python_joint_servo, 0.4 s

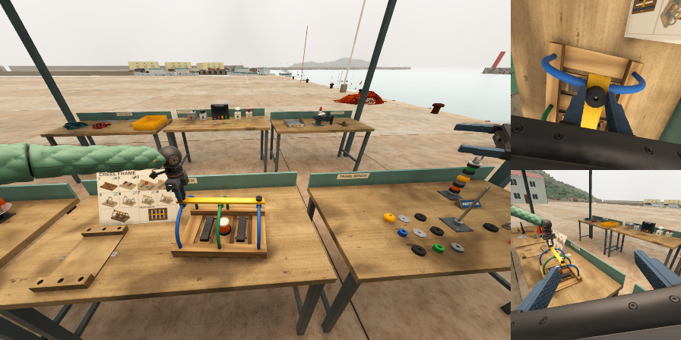R joints -7 61 47 106 -50 70 -59, 585 -656 577, 63 77 -7, 76 -60 26, 110. L joints 103 50 -116 102 -85 73 135, 784 287 241, 0 0 -100, 100 -10 0, 29. Torso joints 754. Base. Head -4 31. Camera 151 -10 757, 85 -6 -52, -7 -100 0
right.servo_j([-0.121, 1.056, 0.815, 1.850, -0.874, 1.216, -1.022])
right.gripper.move(0.110)
left.servo_j([1.801, 0.867, -2.016, 1.787, -1.484, 1.273, 2.349])
left.gripper.move(0.029)
torso.move(0.754)
base.move(0.000, 0.000, 0.000)
head.move(-0.073, 0.539)

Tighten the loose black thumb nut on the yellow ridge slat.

right.servo_j([-0.120, 1.058, 0.815, 1.850, -0.873, 1.216, -1.021])
left.servo_j([1.791, 0.870, -2.000, 1.786, -1.487, 1.283, 1.455])
left.gripper.move(0.000)
torso.move(0.753)
head.move(-0.071, 0.538)
